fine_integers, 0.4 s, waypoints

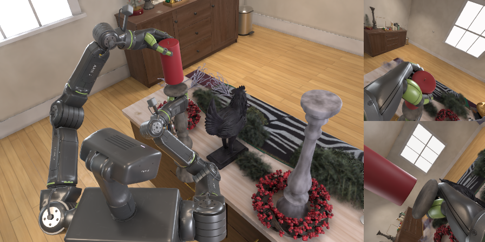R 557 -88 481, 98 17 8, 17 -99 -1, 0, tips 15 47 122, 21 52 125, 5 50 124, -12 47 121, -26 51 108. L 515 -95 673, -3 -82 -57, -100 4 0, 63, tips 15 -15 125, 21 -91 125, 4 -94 125, -13 -94 121, -27 -89 109. Camera -369 -259 1110, 75 13 -65, 9 -99 -10
55664,-8792,48062,-20401,-1659,-22041,0,1457,4720,12168,2145,5179,12543,472,5005,12404,-1232,4692,12150,-2617,5098,10828,51536,-9476,67254,16054,-16615,8409,6268,1488,-1517,12451,2069,-9142,12531,363,-9428,12540,-1266,-9432,12140,-2713,-8888,10929

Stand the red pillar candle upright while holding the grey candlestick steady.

55644,-8696,48210,-20533,-1679,-21931,0,2227,7286,10689,1905,3027,11437,491,4327,12024,-1232,4687,12151,-2597,5064,10821,51474,-9507,67369,16056,-16603,8453,4817,1986,-5217,11351,2100,-7253,12528,372,-8134,12520,-1265,-8831,12239,-2704,-8886,10931
